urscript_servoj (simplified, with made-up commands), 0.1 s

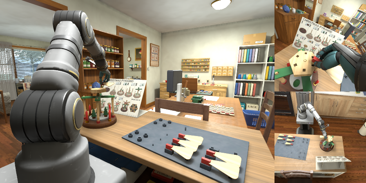R joints -38 30 -2 73 -9 34 52, 548 366 1106, 1 42 -91, 100 -3 0, 8, tips 13 28 104, 20 49 105, 5 48 106. Torso joints 578. Base. Camera -77 -289 1190, 83 53 -16, 54 -84 0
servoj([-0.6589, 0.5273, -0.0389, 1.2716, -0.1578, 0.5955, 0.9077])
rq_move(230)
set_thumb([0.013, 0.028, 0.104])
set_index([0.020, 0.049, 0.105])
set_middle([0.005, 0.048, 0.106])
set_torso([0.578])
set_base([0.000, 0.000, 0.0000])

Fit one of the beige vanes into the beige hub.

servoj([-0.6558, 0.5221, -0.0378, 1.2785, -0.1561, 0.5935, 0.9046])
rq_move(255)
set_thumb([0.014, 0.037, 0.101])
set_index([0.020, 0.046, 0.104])
set_middle([0.005, 0.044, 0.103])
